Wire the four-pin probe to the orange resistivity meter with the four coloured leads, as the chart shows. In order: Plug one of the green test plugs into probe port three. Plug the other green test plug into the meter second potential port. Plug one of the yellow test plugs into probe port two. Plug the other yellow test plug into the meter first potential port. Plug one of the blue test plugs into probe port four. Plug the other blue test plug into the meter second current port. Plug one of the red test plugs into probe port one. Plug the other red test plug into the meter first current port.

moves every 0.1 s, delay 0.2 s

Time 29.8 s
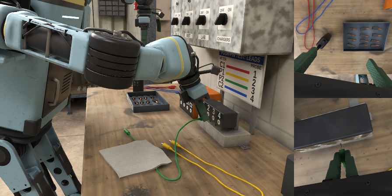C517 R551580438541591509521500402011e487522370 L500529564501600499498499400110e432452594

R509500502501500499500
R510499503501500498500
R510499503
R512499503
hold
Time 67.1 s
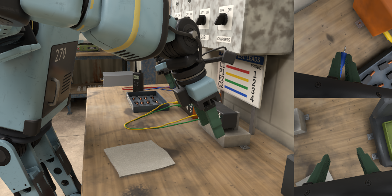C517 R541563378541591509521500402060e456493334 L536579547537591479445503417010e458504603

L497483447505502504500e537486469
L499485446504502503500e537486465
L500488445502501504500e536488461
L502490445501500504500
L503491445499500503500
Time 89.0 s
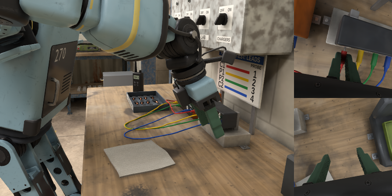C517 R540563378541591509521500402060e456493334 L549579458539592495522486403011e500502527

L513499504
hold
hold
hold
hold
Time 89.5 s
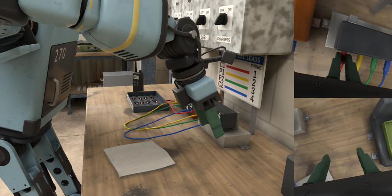C517 R540563378541591509521500402060e456493334 L551579458538592496522487403011e500503527

L504500502500500499500
L501500500500500500511
L500500500
L499501499501500500500
hold
L499498500500500500503
L498491501
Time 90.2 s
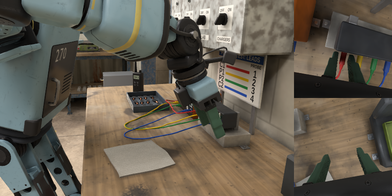C517 R541563378541591509521500402060e456493334 L551580458538592496522487403022e500503527

L496481503500500500505e500485506
L491470511500499500500e499475515
L485465523501497499500
L481476540501494499500
L478494554502492499500e493485546
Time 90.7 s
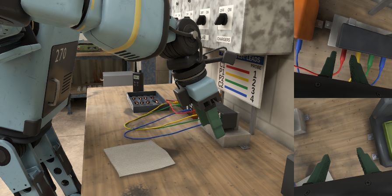C517 R541563378541591509521500402060e456493334 L548572460538592496523487403030e500497530

L478504562502491499500e490489549
Re500503500 L480504563502491498500e488491549
L482507563503490498500e486496547
L486508563503489498500e484499545
L490507564503489497500e481500543
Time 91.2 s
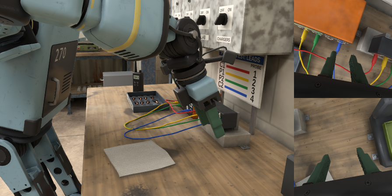C517 R541563378541591509521500402060e456493334 L538567487541591504535489407030e495488554

L492511565503488498500e479503542
L497511564503488497500e478506538
L500513562504488497500e478511536
L505515561504488497500e479520533
L510516561504488496500
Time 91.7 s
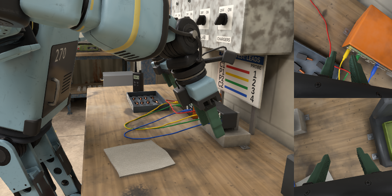C517 R541563378541591509521500402060e456493334 L533572522543588518553491416030e484489577

L516517560505489496500e482522523
L520517558505489496500e485521517
L522518557505490497500e490516511
L525517555504492497500e493510507
L527515553503495497500e496508504
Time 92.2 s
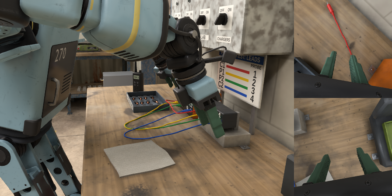C517 R541563378541591509521500402060e456493333 L539581554543583534569493428030e474500591

L527512549503496497500e499507501
L521509537502497498500
L514505522501499498500
L507502510501500499500
hold
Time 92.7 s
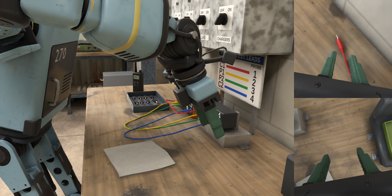C517 R541563378541591509521500402060e456493333 L552588581543579543577494436030e472505593

hold
hold
L502502503500497501500
L503504507500494501500
L504508509500493502500
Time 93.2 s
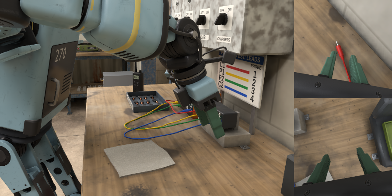C517 R541563378541591509521500402060e456493333 L553589584543579544577494436030e473506593

L505512509500493502500
L504512507
L502510503
L501505502
hold
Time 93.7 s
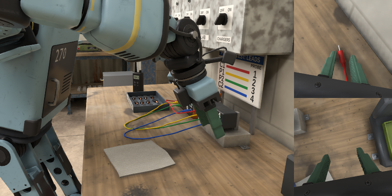C517 R541563378541591509521500402060e456493333 L555594588536580548583496444030e476509589

L500500500
L500500500500500500470
hold
hold
hold
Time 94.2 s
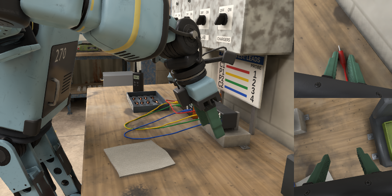C517 R541563378541591509521500402060e456493333 L556595588536580548583496444015e476510589

hold
hold
L496495493500501500500
L492490485499502500500e497491503
L484485471499504500500e496487505
L477482458498505500500e495487506
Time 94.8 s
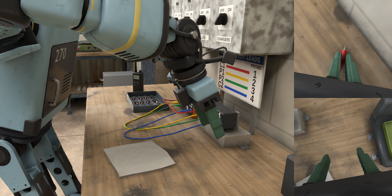C517 R541563378541591509521500402060e456493333 L555593586537580548582496443011e476509589

L473482450497506501500e496489505
L474479447497507501500e499489501
L475480445497507501500e504490496
L478480444497507501500e508490491
L480480443497507502500e513490486
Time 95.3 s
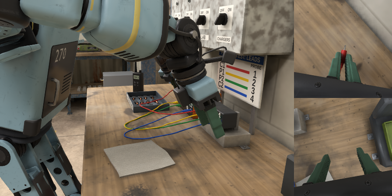C517 R541563378541591509521500402060e456493333 L542584562541582540576493435011e474503591

L483479442497508502500e516490481
L485482441498510503500e519491476
L489481440499512502500e521489471
L491486438501515502500e524491464
L495491437503519500500e524494461
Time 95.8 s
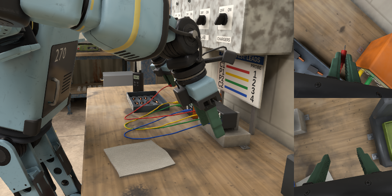C517 R541562378541591509521500402060e456493334 L533573531544585529564492424011e481497583

L499502438505522498500e523501457
L502517442506524497500e521509457
L506534456505521497500e516519463
L511544472503515498500e511526473
L511538487501508499500e505523485
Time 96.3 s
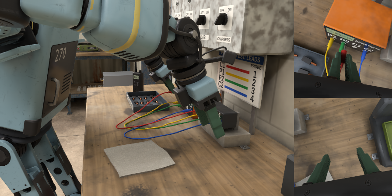C517 R541563378541591509521500402060e456493334 L532575499555582517532499405011e494496561

L508526498500503499500e501516494
L505511501
L501505502
hold
hold
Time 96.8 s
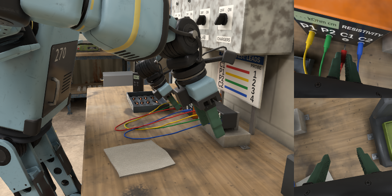C517 R541563378541591509521500402060e456493334 L536589494558581513522500402011e497506553

L505500502
L510499504500500499500
L511499504
L508500502
L507500502
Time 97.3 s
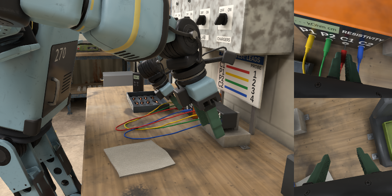C517 R541563378541591509521500402060e456493334 L538589495558580513522500402011e496506554

L509500503500500499500
L511500503
L511500504501499498500
L513500504
L514500505
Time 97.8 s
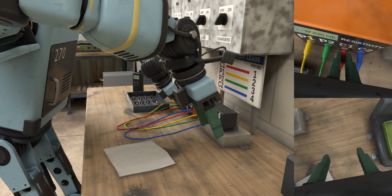C517 R540563378541591509521500402060e456493334 L541589496558580513522500402011e496506555

L511500504
hold
hold
hold
L506500502500500499500
L502500501500500500511e501497499
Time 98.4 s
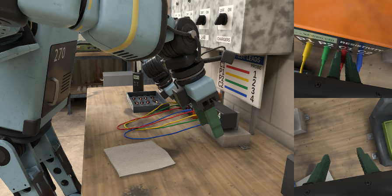C517 R540563378541591509521500402060e456493334 L542589496558580513522500402011e496506554

L501500500
hold
hold
L499498500
L498492500
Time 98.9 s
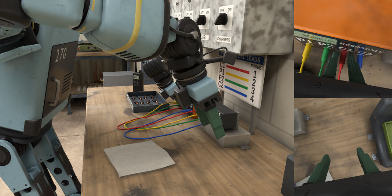C517 R541563378541591509521500402060e456493334 L542589496558581513522500402022e497506554

L496482499500500500504
L488468497500500501500
L478458495499500502536e496472507
L467455493499500504500e495469507
L460458492499499505500e495472504
